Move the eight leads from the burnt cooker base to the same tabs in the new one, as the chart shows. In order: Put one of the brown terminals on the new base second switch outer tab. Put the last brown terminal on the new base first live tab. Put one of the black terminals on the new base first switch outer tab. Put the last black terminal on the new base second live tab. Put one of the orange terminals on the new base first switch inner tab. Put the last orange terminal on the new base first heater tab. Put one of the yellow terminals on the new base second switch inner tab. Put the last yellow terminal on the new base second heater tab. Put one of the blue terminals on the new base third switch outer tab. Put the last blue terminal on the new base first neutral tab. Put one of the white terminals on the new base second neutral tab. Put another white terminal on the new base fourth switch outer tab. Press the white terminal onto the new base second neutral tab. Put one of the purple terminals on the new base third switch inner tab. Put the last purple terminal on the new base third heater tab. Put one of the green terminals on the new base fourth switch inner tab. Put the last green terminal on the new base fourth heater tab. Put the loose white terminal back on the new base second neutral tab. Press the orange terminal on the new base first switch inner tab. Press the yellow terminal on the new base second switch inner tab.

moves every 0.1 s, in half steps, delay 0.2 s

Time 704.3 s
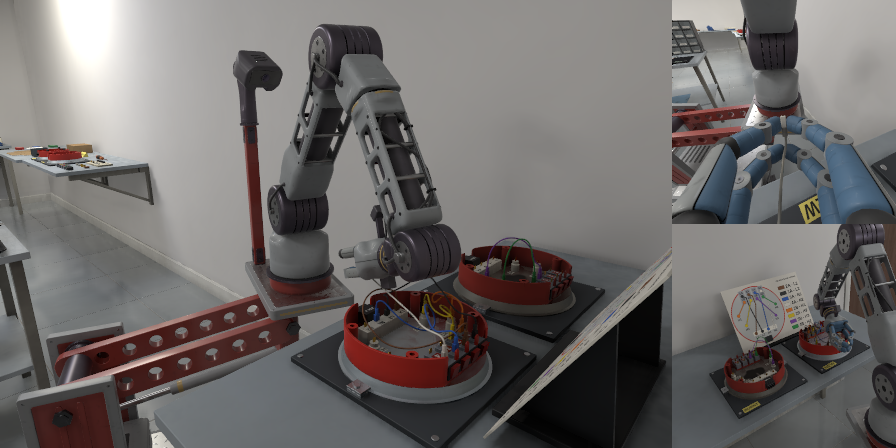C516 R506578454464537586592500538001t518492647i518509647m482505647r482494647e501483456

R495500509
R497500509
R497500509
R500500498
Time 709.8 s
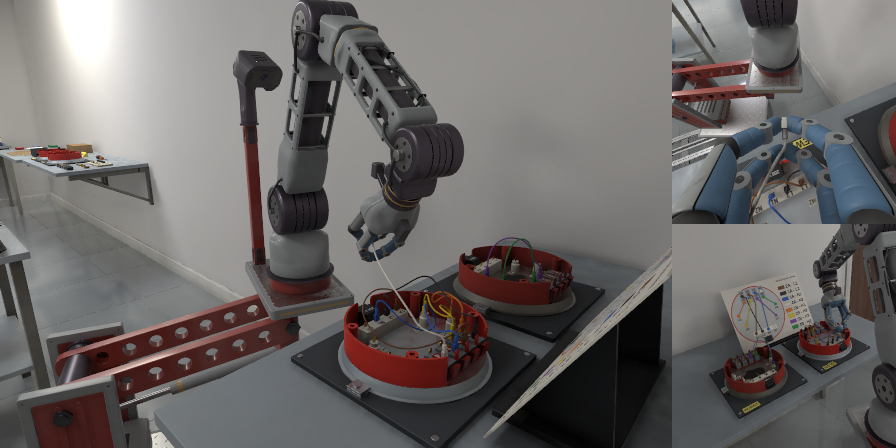C516 R512564439477579557593501536000t518493646i518509646m482505647r482495647e491468477

R498482476469518495500
R498484476471520495500
R500484476471520495500
R500486476469520495500
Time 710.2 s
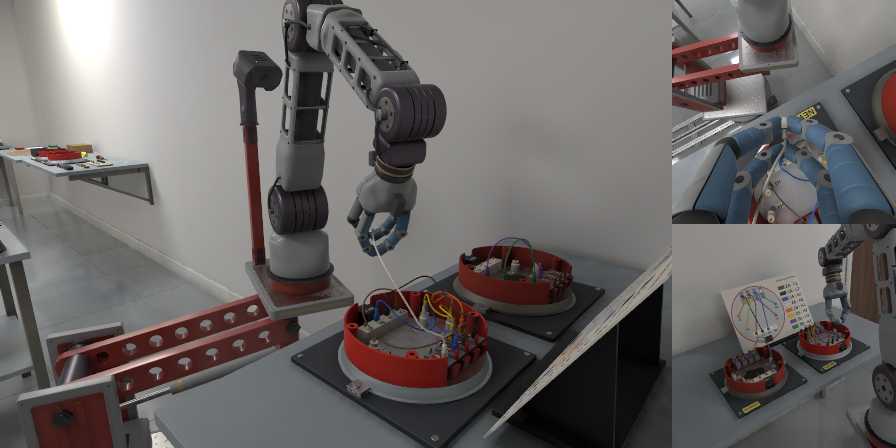C516 R513560433487591540597504524000t518493646i518509646m482505647r482495647e486464487

R498486478469520495500
R496484478469522495500
R498484478471522495500
R499486480471520497500
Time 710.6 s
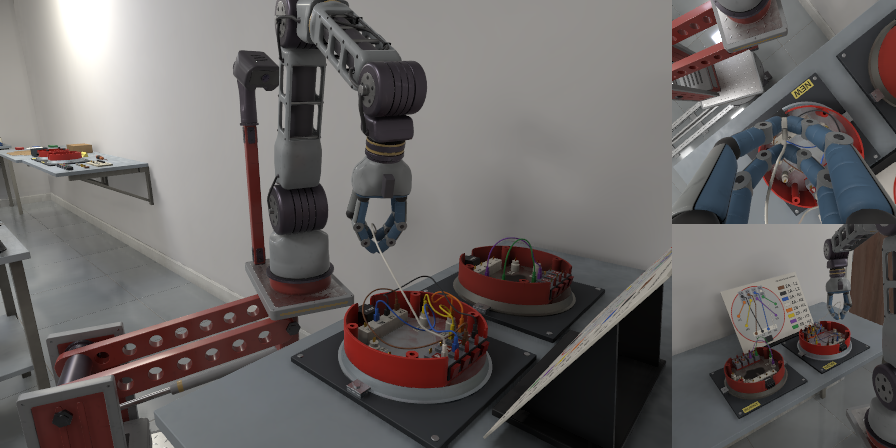C516 R513557427495598519600504507000t518493646i518509646m482505647r482495647e481461496

R499488480469520497500
R497492482469520499500
R497496482472522503500
R497504484475524506500
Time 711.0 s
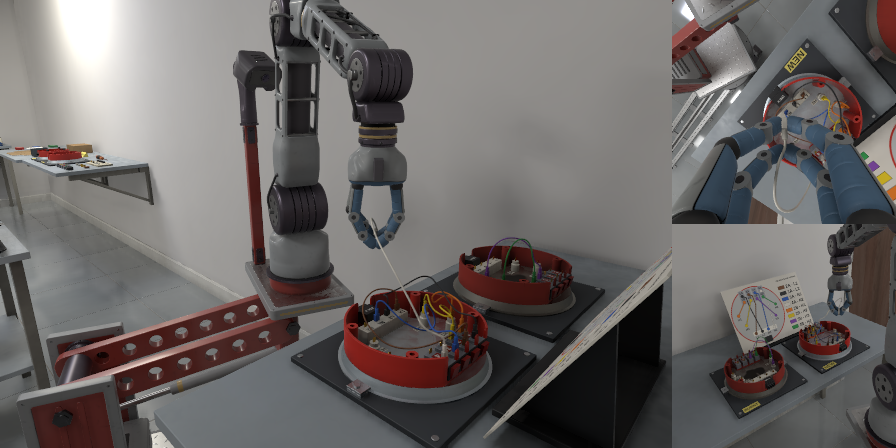C516 R512554422499600497600501491000t518493646i518509646m482505647r482495647e478459505

R496508487477526508500
R494510489477526510500
R494510489477526510500
R496510489475526510500
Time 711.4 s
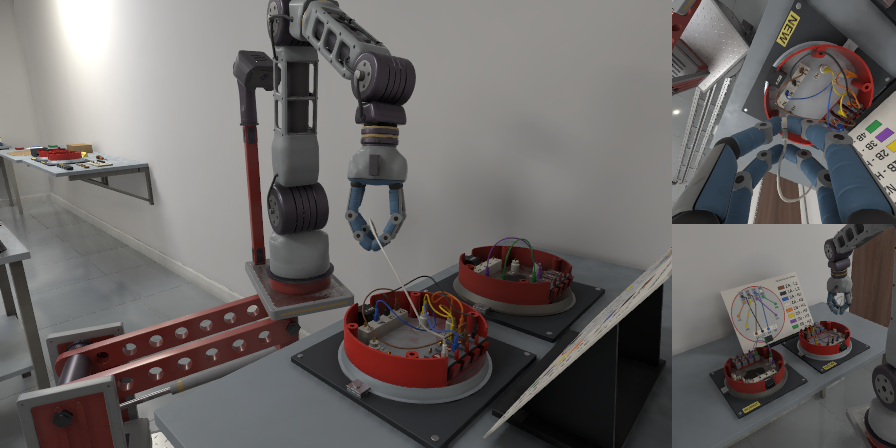C516 R511556418491598480596504471000t518493646i518509646m482505647r482495647e477459509

R496510489475528510500
R498510488477528510500
R496512489477526510500
R496514489477526510500
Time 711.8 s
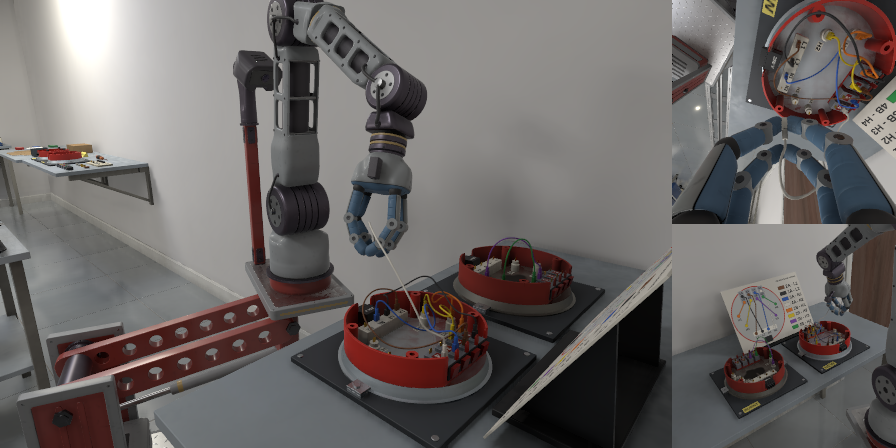C516 R510558415478592467588504452000t518493646i518509646m482505647r482495647e478459508

R498516490477526510500
R501524492479522510500
R499534494482520511500
R499544494484518513500
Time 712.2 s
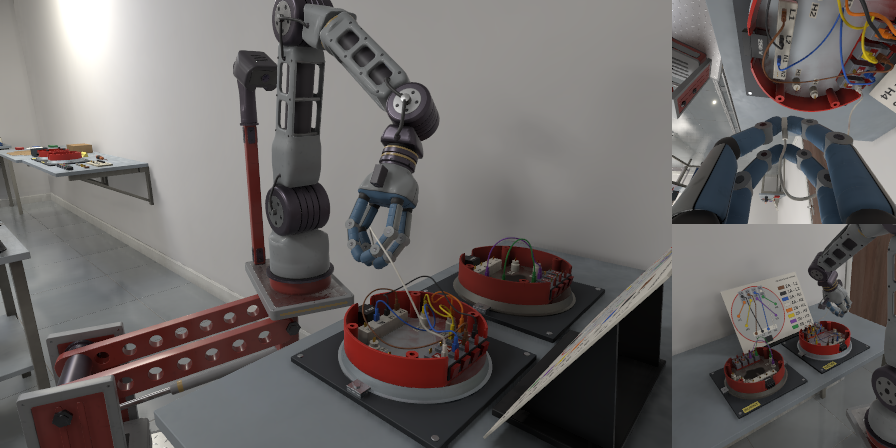C516 R509562413464583457577500436000t518493646i518509646m482505647r482495647e483460504

R499548496486514513500
R502542498488512510500
R502532498491510508500
R500518500
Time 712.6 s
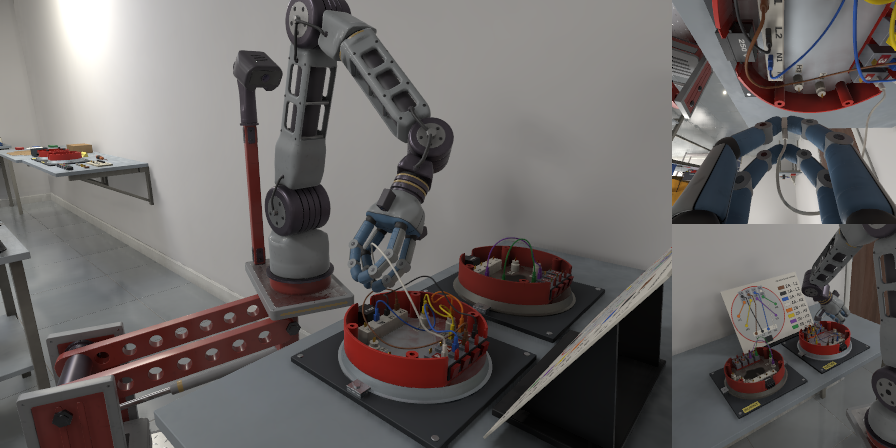C516 R509571412452574453569499428000t518493646i518509646m482505647r482495647e491463495

hold
hold
hold
R502510500
R502520502
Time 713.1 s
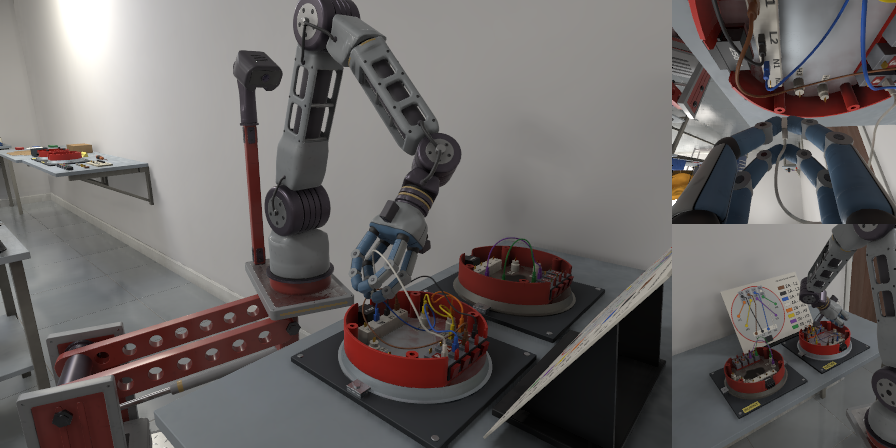C516 R509573412450573453568499426000t518493646i518509646m482505647r482495647e494464493

R504528501
R504528501
R504530501500502500500
R502528502
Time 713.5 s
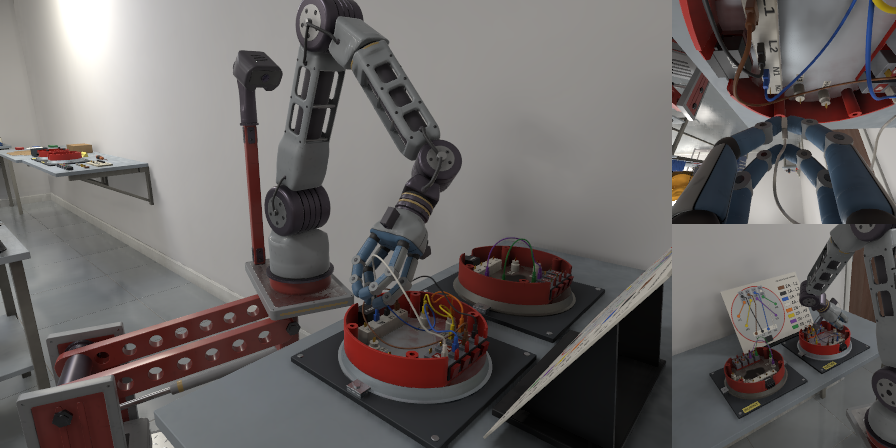C516 R510578412450573453568499426000t518493646i518509646m482505647r482495647e497465490

R497524507
R492516512
R486508513
R484504513
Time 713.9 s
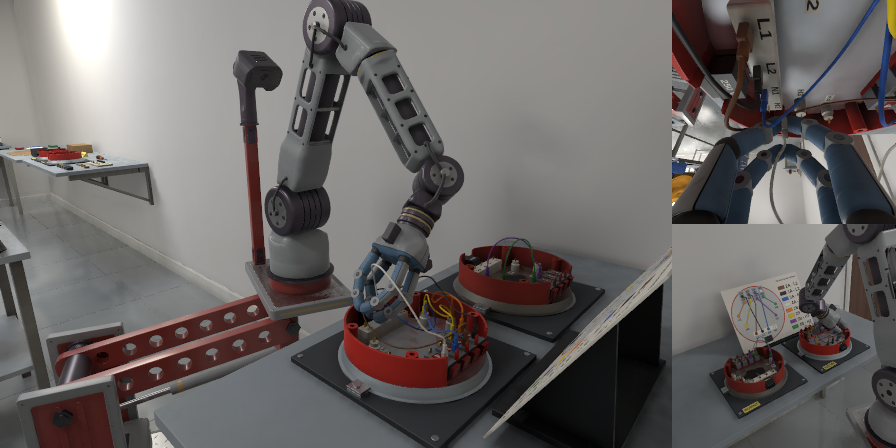C516 R509583413449573454567499426000t518493646i518509646m482505647r482495647e499466488

hold
R496500503
hold
hold
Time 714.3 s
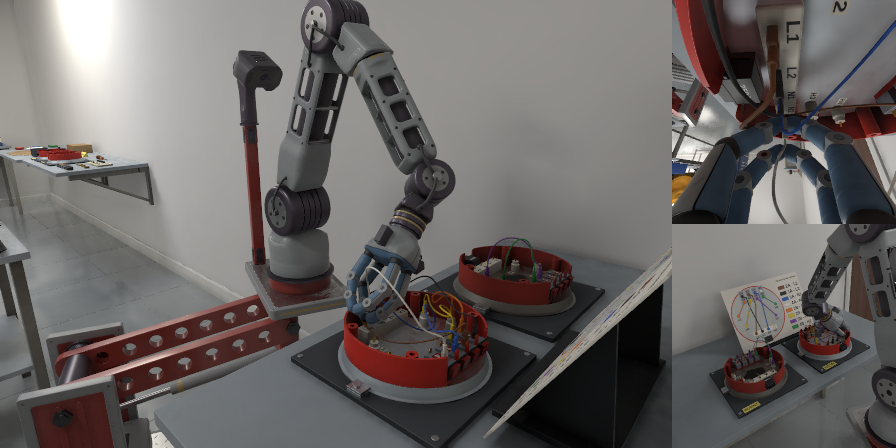C516 R507584415450573454567499426000t518493646i518509646m482505647r482495647e498466489

R496504501
R494506501
R496506501
R498506500
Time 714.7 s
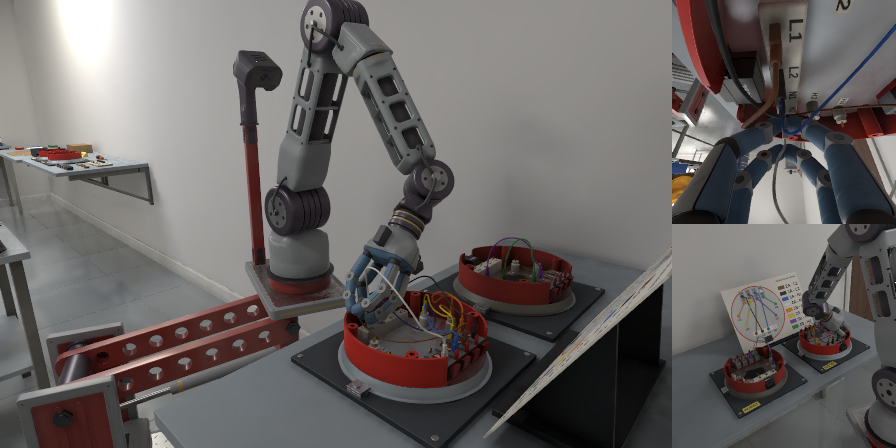C516 R506585415450573454567499426000t518493646i518509646m482505647r482495647e498466489

R500506500
R502504500
hold
R498500498
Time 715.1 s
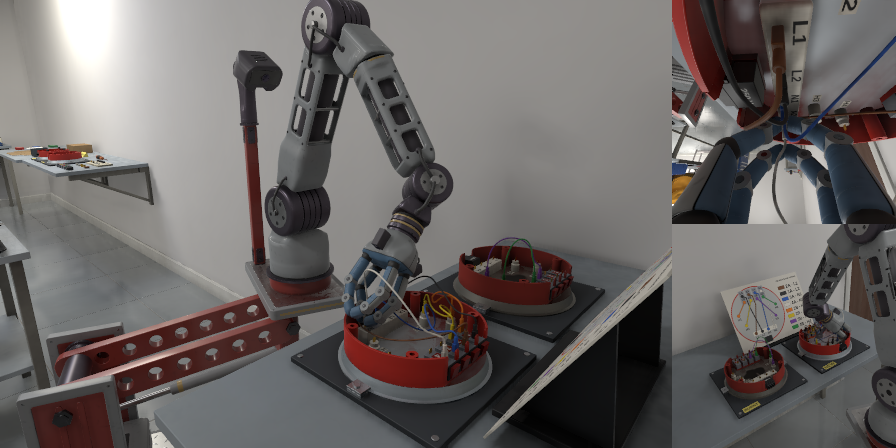C516 R506586415450573454567499426000t518493646i518509646m482505647r482495647e498466488

R496500501
R497500505
hold
hold
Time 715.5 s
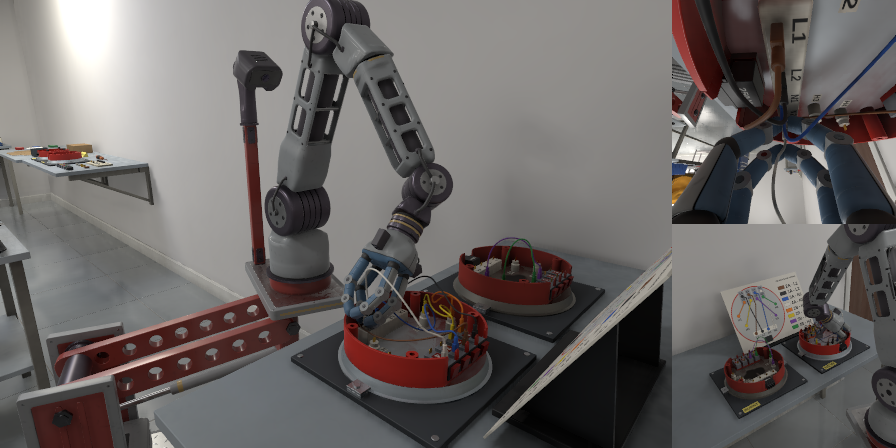C516 R506586415450573454567499426000t518494645i518509646m482505647r482495647e498466488

hold
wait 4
R500502502
R502506502
R500508502
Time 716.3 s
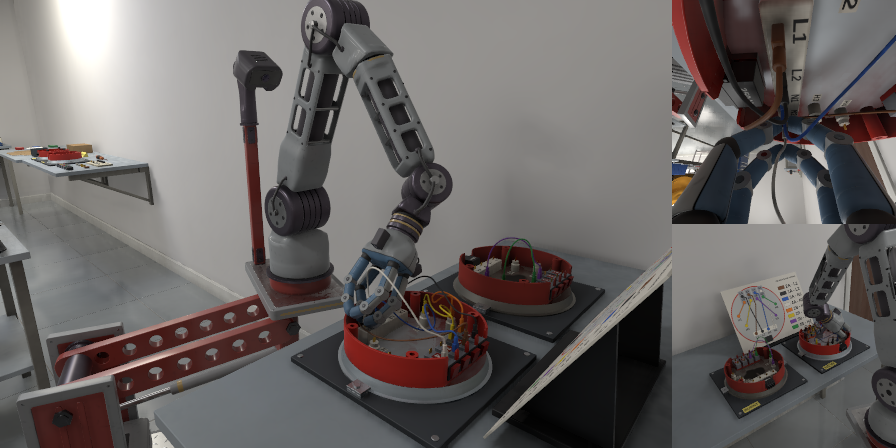C516 R506586415450573453567499426000t518494645i518509646m482505647r482495647e498466488

R500510502
R500510502
hold
hold
